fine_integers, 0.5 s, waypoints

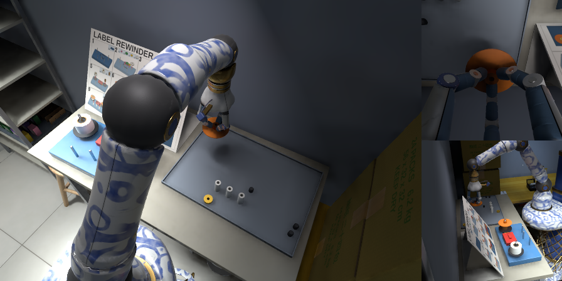R 514 -165 157, 0 -1 -100, 78 62 0, 15, tips 0 -16 146, 14 8 146, -13 8 146. Camera -12 -192 756, 61 5 -79, 12 -99 4
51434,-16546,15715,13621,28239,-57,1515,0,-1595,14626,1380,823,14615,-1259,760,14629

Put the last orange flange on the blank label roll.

51633,3313,17156,13387,28331,-4,48,0,-143,13888,-445,-273,13479,494,-310,13501
